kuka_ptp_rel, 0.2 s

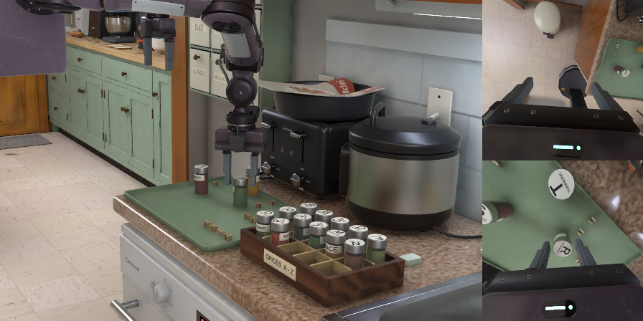R joints 84 32 -112 84 -64 -3 100, 505 -167 70, 0 0 -100, 68 -73 0, 48. L joints 124 41 -126 98 -74 23 142, 510 242 291, 0 0 -100, 0 -100 0, 110. Torso joints 931. Base. Camera -370 -1468 527, 54 80 -25, 83 -55 1

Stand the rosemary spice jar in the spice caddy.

R: PTP_REL {A1 -0.54, A2 -0.04, A3 -0.19, A4 -0.28, A5 0.54, A6 -0.31, A7 -0.22}
L: PTP_REL {A1 0.05, A2 0.06, A3 0.02, A4 0.13, A5 -0.02, A6 -0.03, A7 0.06}
